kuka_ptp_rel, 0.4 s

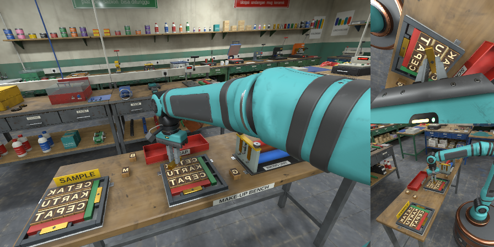R joints -5 -7 111 -1 79 63, 563 40 102, -6 -2 -100, 85 53 -6, 17. Camera 71 209 498, 82 -37 -43, -43 -90 -5

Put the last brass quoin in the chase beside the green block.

PTP_REL {A1 5.08, A2 -0.52, A3 2.51, A4 -10.67, A5 0.20, A6 -37.13}
GRIP(9.4)
